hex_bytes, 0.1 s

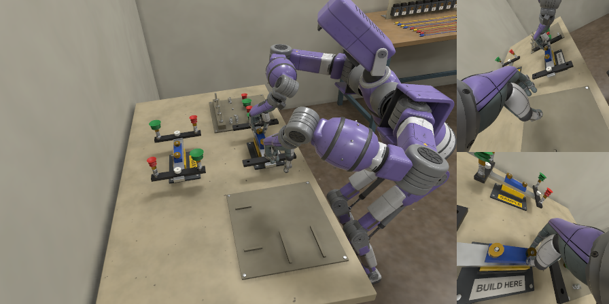R 60 732 1102, 0 100 0, -95 0 31, 9, tips 13 30 124, 16 63 125, 7 45 63, -10 43 56. L 100 628 756, 0 100 -1, 50 0 -87, 42, tips 15 -18 124, 24 -75 126, 6 -75 125, -10 -40 66. Base. Camera 825, -6 60 80, 100 9 0

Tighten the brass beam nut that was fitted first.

8008008007FD80482DFFF81A800800800800800800800800800800800800800800800800800911800800800800800800800800800800800800800800800
